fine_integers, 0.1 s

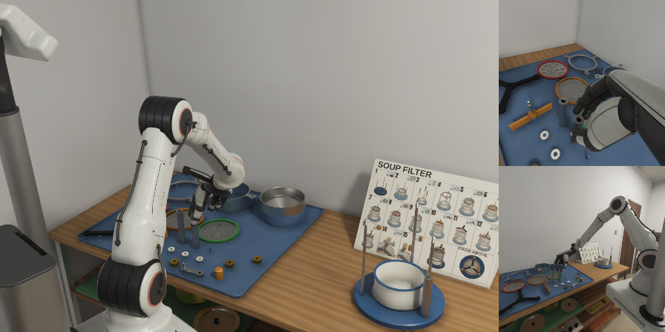R 537 399 122, -30 29 -91, 70 71 -1, 25, tips 21 43 177, 34 89 178, 9 90 178, -14 57 94, -31 56 85. Base. Camera -415 -874 1036, 62 66 -42, 71 -70 -4
53683,39901,12220,-10380,-25208,-2236,2505,2117,4293,17654,3420,8879,17835,900,8977,17802,-1392,5722,9372,-3058,5562,8478,0,0,0

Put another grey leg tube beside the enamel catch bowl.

53709,39898,12211,-10380,-25208,-2234,1707,2117,4693,17654,3320,8279,17835,900,8477,17802,-1405,5750,9366,-3032,5564,8492,-19,-10,0
